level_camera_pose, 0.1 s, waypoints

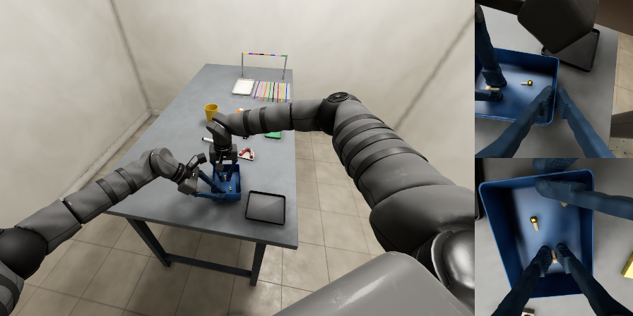R -51 612 517, 0 100 0, -100 0 -8, 9. L -58 588 413, 72 69 2, 3 0 -100, 1. Camera 630, 0 70 72, 100 0 0
R487653379500600500400500492009 L485647353572569502503500400001

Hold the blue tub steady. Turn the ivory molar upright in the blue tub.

R487653379500600500400500492018 L485647353572570502503500400000
